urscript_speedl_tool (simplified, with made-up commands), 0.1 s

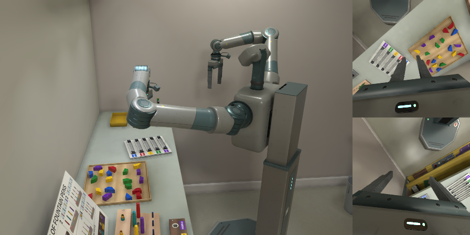R 259 583 2022, 0 100 0, -56 0 -83, 128. L -162 626 1472, 1 100 0, -37 1 -93, 36. Base. Camera 886, 0 38 93, 100 0 0

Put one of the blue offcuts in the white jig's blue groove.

right: speedl(in_tool([0.001, 0.005, -0.002, 0.00, 0.00, 0.00]), a=5)
right: rq_move(0)
left: speedl(in_tool([-0.043, 0.184, 0.079, 0.02, 0.01, -0.17]), a=5)
left: rq_move(183)
set_base([0.000, 0.000, 0.00])
